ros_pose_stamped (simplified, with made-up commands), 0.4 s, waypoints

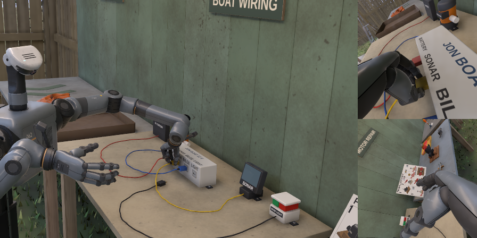R 493 -255 383, 60 80 -1, 75 -57 -33, 96, tips 17 -13 122, 29 106 123, 6 107 125, -18 107 121. L 480 579 59, 10 17 -98, 78 -63 -3, 19, tips 15 -31 123, 25 -66 125, 6 -65 125, -14 -43 57. Base. Camera 995 -1381 858, -23 93 -28, 97 25 3
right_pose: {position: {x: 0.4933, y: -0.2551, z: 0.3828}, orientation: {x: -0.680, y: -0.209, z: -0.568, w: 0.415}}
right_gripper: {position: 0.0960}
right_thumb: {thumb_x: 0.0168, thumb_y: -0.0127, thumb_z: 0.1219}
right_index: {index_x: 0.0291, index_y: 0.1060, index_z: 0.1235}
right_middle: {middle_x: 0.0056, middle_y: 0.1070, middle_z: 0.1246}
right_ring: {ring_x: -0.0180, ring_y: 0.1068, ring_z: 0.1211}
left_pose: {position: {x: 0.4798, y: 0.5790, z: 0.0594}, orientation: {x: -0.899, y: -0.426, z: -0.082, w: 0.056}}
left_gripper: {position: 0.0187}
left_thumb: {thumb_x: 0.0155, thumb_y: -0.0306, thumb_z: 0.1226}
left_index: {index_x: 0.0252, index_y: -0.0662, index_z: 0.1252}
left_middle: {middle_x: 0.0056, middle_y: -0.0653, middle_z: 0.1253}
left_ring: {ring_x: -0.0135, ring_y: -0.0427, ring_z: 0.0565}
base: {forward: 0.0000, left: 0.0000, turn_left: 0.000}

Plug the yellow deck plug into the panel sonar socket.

right_pose: {position: {x: 0.4930, y: -0.2548, z: 0.3830}, orientation: {x: -0.679, y: -0.209, z: -0.568, w: 0.415}}
left_pose: {position: {x: 0.4796, y: 0.5802, z: 0.0602}, orientation: {x: -0.899, y: -0.426, z: -0.082, w: 0.055}}
left_gripper: {position: 0.0233}
left_thumb: {thumb_x: 0.0152, thumb_y: -0.0275, thumb_z: 0.1227}
left_index: {index_x: 0.0253, index_y: -0.0694, index_z: 0.1250}
left_middle: {middle_x: 0.0056, middle_y: -0.0686, middle_z: 0.1249}
left_ring: {ring_x: -0.0134, ring_y: -0.0427, ring_z: 0.0564}
base: {forward: -0.0003, left: 0.0000, turn_left: 0.002}
